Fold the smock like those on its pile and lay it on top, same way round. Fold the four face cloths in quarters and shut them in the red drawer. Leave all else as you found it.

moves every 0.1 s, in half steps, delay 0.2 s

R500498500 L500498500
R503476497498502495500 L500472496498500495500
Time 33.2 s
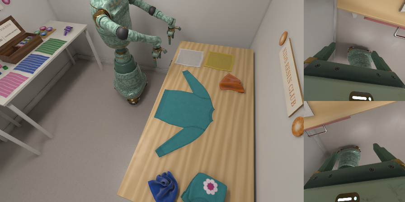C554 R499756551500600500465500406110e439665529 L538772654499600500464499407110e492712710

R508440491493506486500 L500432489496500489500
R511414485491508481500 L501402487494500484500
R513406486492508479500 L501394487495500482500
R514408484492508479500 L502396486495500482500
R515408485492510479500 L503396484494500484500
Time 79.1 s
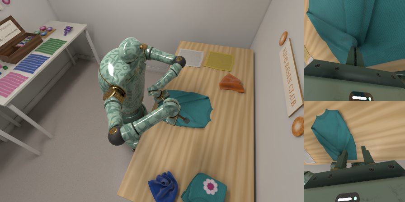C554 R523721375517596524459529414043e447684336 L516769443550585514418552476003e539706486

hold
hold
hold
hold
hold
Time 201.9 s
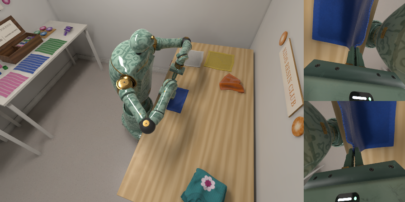C554 R510751440485594530591525466006e481712363 L529751487469594487410475534003e561717563

R532516486501508507500e505498502 L538516482502492505500
R532522486501508507500 L538520482506490507500
R532520486501508507500 L537520481506490507500
R532520486500510509500 L536522483506492507500e499516482
R531522485500510509500 L536522483506492507500
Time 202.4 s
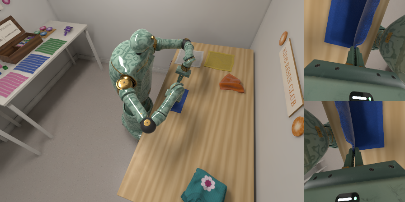C554 R519754436482593533588530462006e482712364 L539754482465593487409470529003e561719560

R525524487500508509500 L531524485506490507500
R519524491499508508500 L525524487506490507500
R517526492498508510500 L522526490506492507500
R517526492500508509500 L522526490506492507500
R518526493500508509500 L520526489507490505500
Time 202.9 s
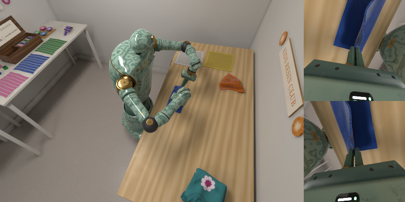C554 R526761433477591535581537456006e484715366 L548761477460591489410462520003e561722555

R517526492499510508500 L520526489507490505500
R513528495499508508500 L517528492507492505500
R511530496499506506500 L513530495505494504500
R508532497499506506500 L511532496505494504500
R507530499499506506500 L508530497505494504500
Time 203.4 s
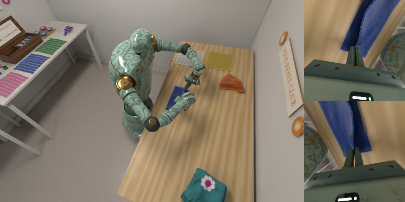C554 R531768431472589536575544450006e487718369 L553768475455589491411456511003e561725551

R504518500 L505518498503496503500
R500504500499502502500
R498498499
hold
R500498500500500500510 L499498502500500500511
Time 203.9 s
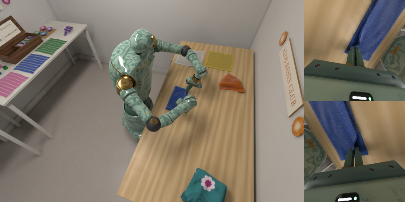C554 R532773431469588537571547447006e489720370 L555773474453588492412453507003e560728549

hold
R500494500500500500517 L500494500500500500514
R503486497 L504486500
R508476491500500500512 L513478501500500500512
R514458482 L523458503
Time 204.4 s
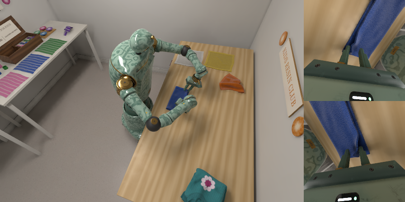C554 R533772430469588537571547447028e489720370 L555772474453588492412453507028e560727549

R515446476499500497500 L525446507501498498500
R505454478494496493500 L512456507503488493500
R493472482490490489500 L495474507508478486500
R485480485487488485500 L484482506510474482500
R484480482487488485503 L484484506510472482503
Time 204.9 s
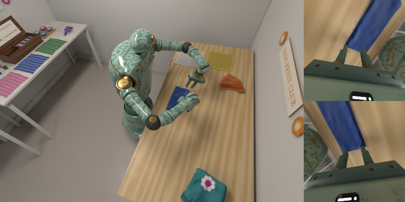C554 R535762425472590533575542448040e488712368 L559762475458590491409458499040e562719551

R486480483487488485500 L485484504509474484500e501484513
R486482483487488485500 L484484506509474484500e502482510
R485480485487488485500 L484484506509474484500
R485480485489488486500 L484484506511472485500
R486480483489488486500 L484482506511472485500
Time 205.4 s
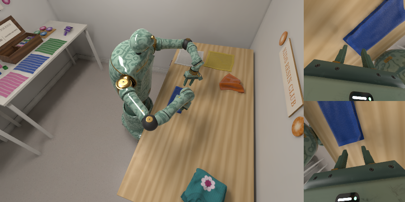C554 R531757420483597519585524453043e484707365 L555758477476597491407474473043e563714555

R486480483486488487500 L483482508510474482500
R485480485486488487500 L485482509510474482500
R487478485487488485500 L485482509510474482500
R488478484487488485500 L483482508511474485500
R488480484489490486500 L483484508511472485500
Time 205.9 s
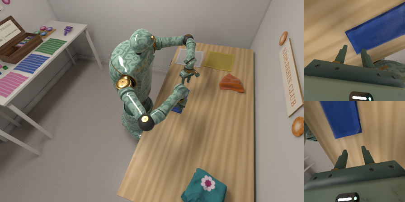C554 R528752417493599507591510460043e480702363 L552754479491599495414490450043e564706554

R487480485499494488500 L487494505506470492500
R488482488510498493500 L490502502502470496500
R489482491516500494500 L491506500500468500500
R489482491516500494500 L492508499500468500500
R489480491516500494500 L492508499500466500500e501502498
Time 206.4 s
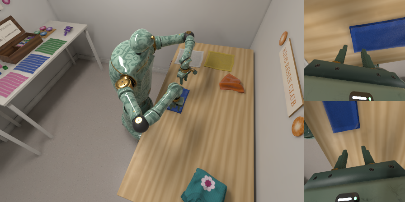C554 R525747413503600506594499465043e473699359 L548753480501600500430501429043e564697551

R489480491516500494500 L491508500500468500500
R489482491515500496500 L491508500500468500500
R491482492515500496500 L491506500500470500500
R494488493 L496504500500480500500
hold
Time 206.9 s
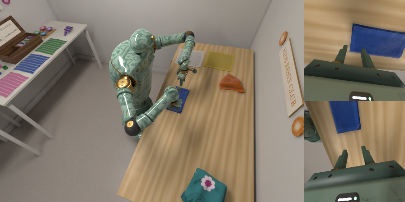C554 R522742410508598520594499465043e462701356 L546755480500600500454501411043e564696550

R500498500500500500500
hold
L500502500497500501500
R497500501 L501518498492500503500
L504536495486502507500
